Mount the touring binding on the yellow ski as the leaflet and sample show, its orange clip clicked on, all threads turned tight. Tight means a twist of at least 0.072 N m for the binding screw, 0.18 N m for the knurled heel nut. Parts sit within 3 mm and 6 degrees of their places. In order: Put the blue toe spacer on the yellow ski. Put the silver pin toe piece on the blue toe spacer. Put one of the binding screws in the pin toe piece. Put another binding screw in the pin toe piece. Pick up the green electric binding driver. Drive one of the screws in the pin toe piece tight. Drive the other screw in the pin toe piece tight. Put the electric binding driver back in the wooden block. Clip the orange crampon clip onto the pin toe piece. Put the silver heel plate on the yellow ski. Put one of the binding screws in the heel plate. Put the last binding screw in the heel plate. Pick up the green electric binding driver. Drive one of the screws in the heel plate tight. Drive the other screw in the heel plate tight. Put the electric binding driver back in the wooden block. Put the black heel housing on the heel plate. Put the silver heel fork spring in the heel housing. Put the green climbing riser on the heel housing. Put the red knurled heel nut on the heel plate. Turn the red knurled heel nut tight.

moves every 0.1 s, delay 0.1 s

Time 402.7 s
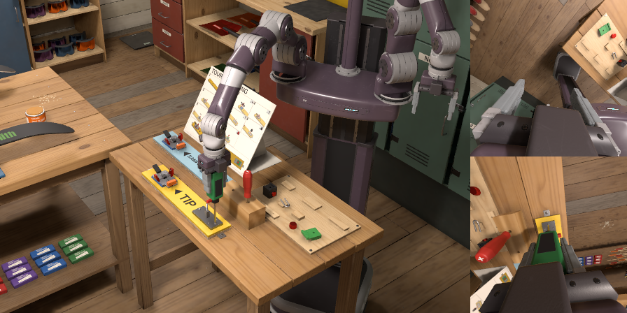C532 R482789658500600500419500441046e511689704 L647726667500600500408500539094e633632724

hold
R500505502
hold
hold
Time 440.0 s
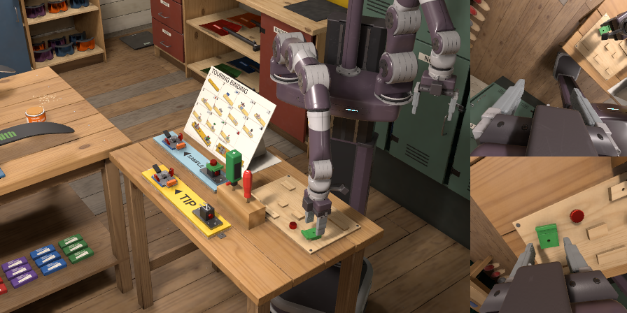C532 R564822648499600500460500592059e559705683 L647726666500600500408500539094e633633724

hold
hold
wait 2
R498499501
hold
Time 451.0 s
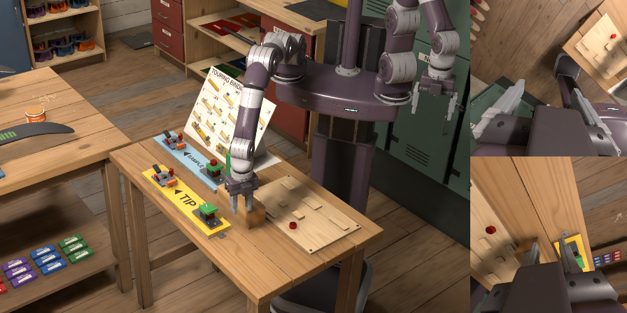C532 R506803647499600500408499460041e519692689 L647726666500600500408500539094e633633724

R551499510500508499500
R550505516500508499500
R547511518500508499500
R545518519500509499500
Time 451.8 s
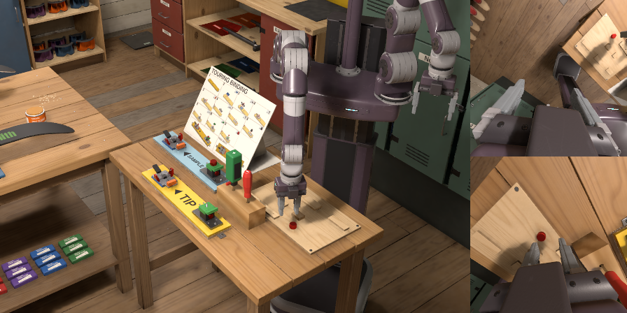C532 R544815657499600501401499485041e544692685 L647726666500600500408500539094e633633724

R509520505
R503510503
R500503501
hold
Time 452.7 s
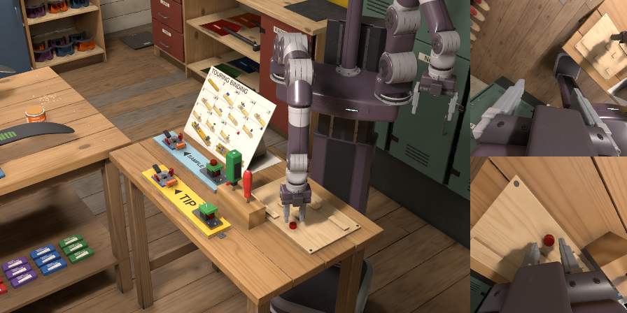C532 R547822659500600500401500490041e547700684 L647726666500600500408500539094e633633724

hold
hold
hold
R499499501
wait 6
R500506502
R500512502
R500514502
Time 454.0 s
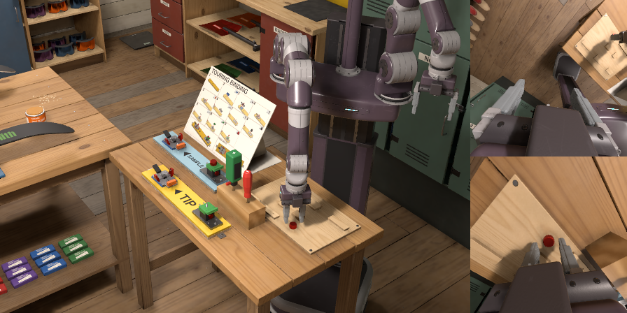C532 R547824659500600500401500490041e547701684 L647726666500600500408500539094e633633724

R500512501
R500508501
hold
R499500501
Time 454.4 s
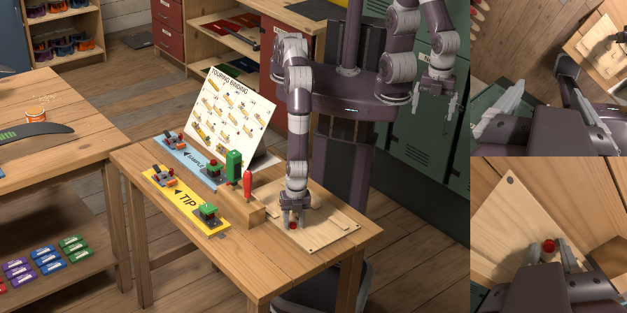C532 R547829659500600500401500490041e547706683 L647726666500600500408500539094e633633724

R499500501500500500460
hold
hold
hold
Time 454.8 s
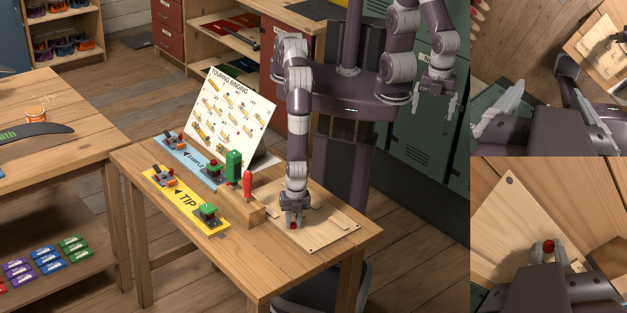C532 R547829659500600500401500490024e547706683 L647726666500600500408500539094e633633724

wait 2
R500483502
R498468501500501500500
R489468494500510500500
R478478488500520500500
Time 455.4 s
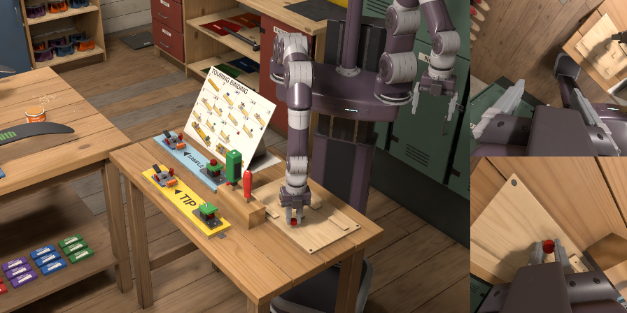C532 R547823659500600500400500490024e547700684 L647726666500600500408500539094e633633724

R466483480500531500500
R456483476500538500500
R451482477500540500500
R449482480499538500500
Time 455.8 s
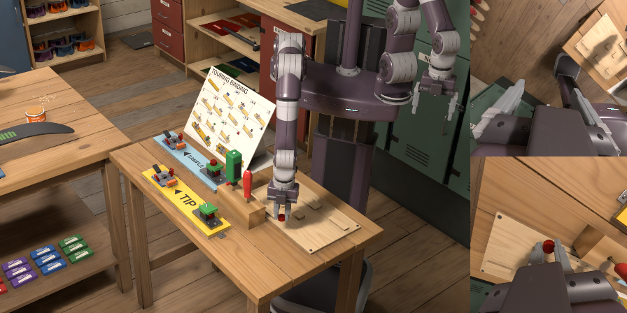C532 R534815651500600500405500531024e538696685 L647726666500600500408500539094e633633724

R447483488499536501500
R446486497500534501500
R445489507500533501500
R446493516500533500500
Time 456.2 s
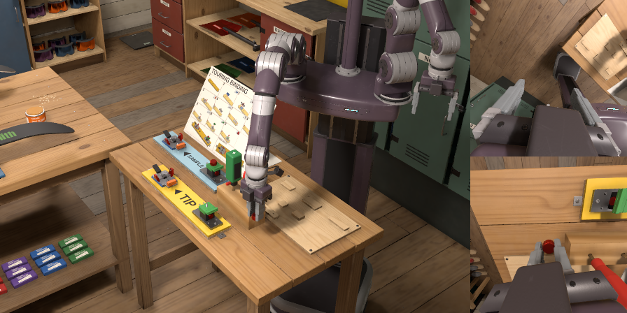C532 R512808645500600500434500575024e524696687 L647726666500600500408500539094e633633724

R448496524500534500500
R450499529500533501500
R453502533500533501500
R455504535501532501500
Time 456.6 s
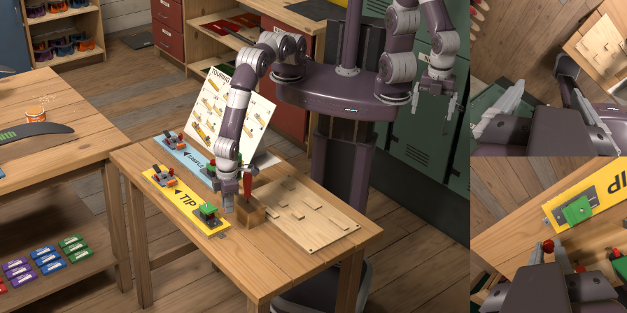C532 R490806654501600500477501597024e510694693 L646726666500600500408500539094e633633724

R461505532501528501500
R469505526500523500500
R481504517500515500500
R492503508500507501500
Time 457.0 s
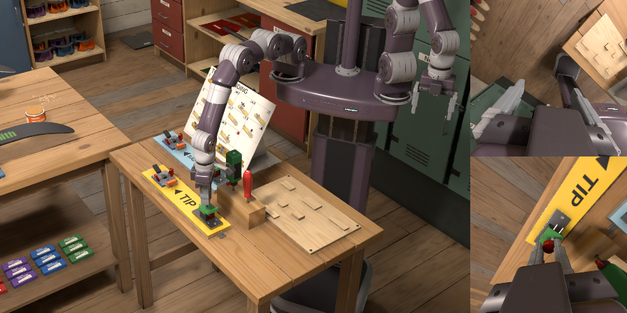C532 R473808667501600500519500598024e499695700 L646726667500600500408500539094e633633724

R499501503
hold
R501499501
hold
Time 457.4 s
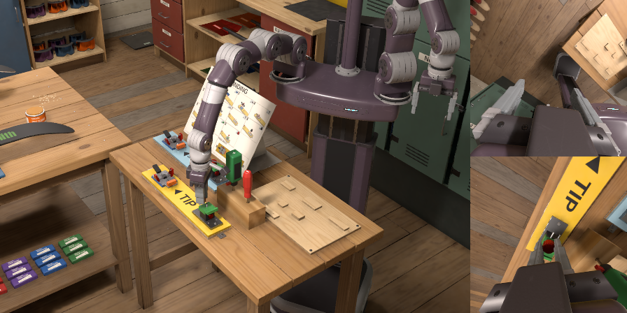C532 R471809669500600500525500597024e497696701 L646726666500600500408500539094e633633724

hold
hold
R501499500
hold
hold
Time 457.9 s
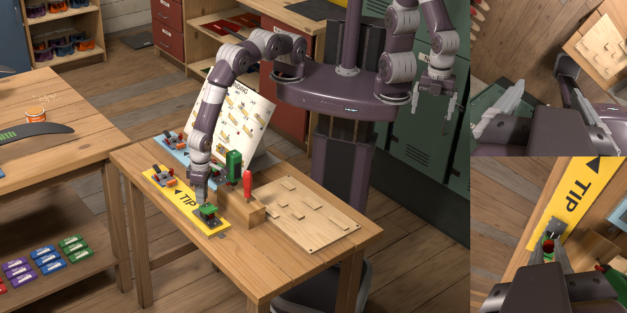C532 R471810669500600500525500597024e497696701 L646726666500600500408500539094e633633724

hold
R501499501
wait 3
R502499500
R504499500
R506499500
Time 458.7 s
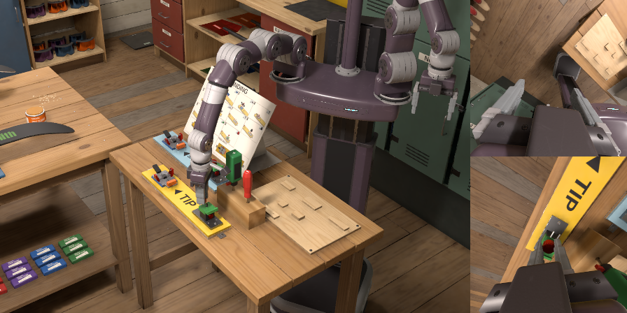C532 R471810668500600500525500597024e498696701 L646726666500600500408500539094e633633724

R506499500500501500500
R506500500
R506500500
R506500500
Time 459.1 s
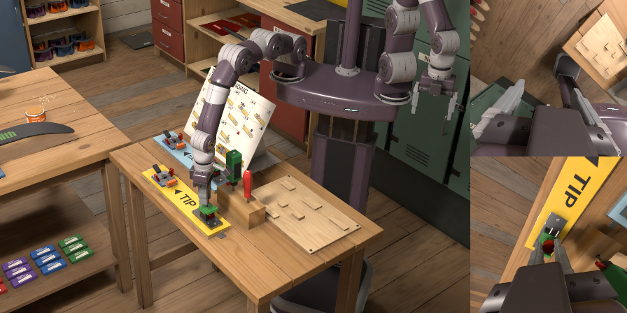C532 R474810668500600500526500597024e499696700 L646726666500600500408500539094e633633724

R504502500
R501504500
R500505501
R500504501
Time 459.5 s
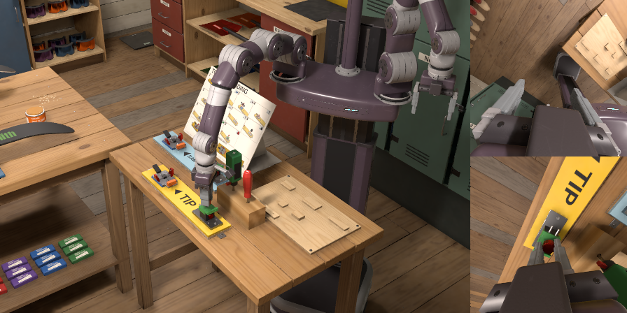C532 R475811668500600500525500597024e499696700 L646726666500600500408500539094e633633724

R500504501
R501503500
R501501501
hold
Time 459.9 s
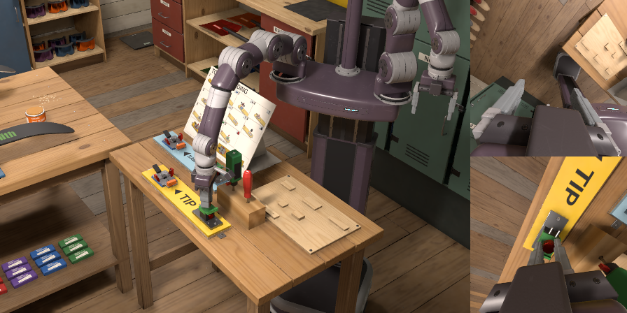C532 R475813668500600500526500597024e499698699 L646726667500600500408500539094e633633724

hold
R501501501500508500500
R501501501500518500500
R501501501500532500500
R501500501500543500500
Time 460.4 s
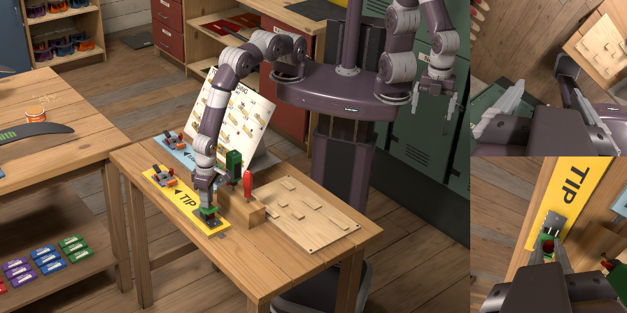C532 R475813668500600500537500593024e499698699 L646726667500600500408500539094e633633724

R500500501500550500500
R500500501500551500500
R500500501500551500500
R500500501500551500500
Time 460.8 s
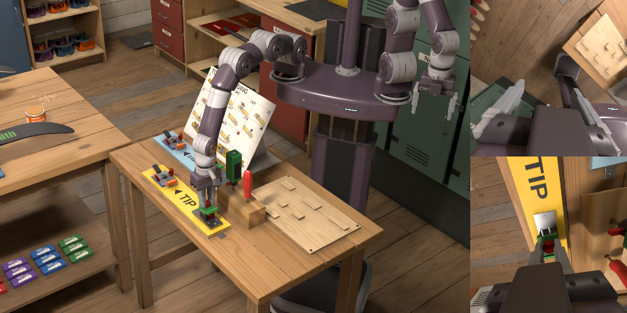C532 R475813668500600500587500550024e499698699 L647726666500600500408500539094e633633724

R500500501500551500500
R500500501500548500500
R500500501500531500500
hold
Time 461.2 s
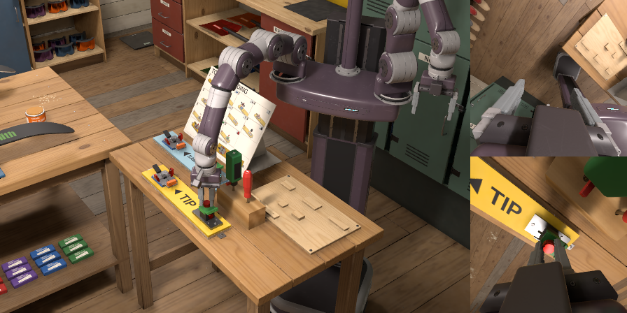C532 R475813668500600500598500481024e499698700 L647726666500600500408500539094e633633724

R500500501500502500500
hold
hold
R500501501500478500510
